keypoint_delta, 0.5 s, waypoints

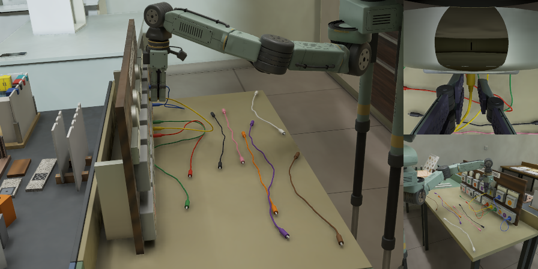R -173 540 1537, -11 99 -1, -10 0 99, 19. Base. Camera 723, -3 41 91, 100 7 0

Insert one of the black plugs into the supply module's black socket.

R508483502501500496501500505 B500500500
